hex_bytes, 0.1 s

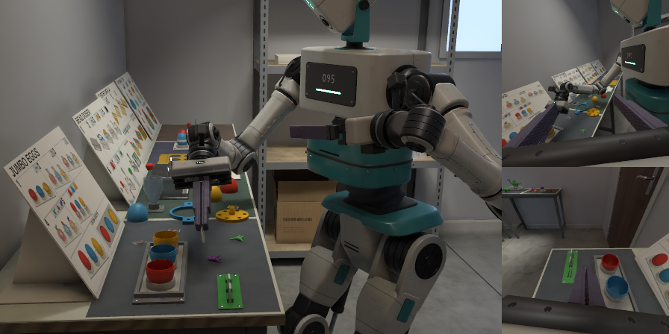R -99 417 1174, 6 56 -83, -99 12 2, 3. L 148 215 1183, -54 15 83, 84 0 54, 128. Base. Camera 1325, 0 24 97, 100 -1 0

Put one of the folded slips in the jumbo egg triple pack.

7C38DA74A8087F7894FFF800800800800800800000800800800
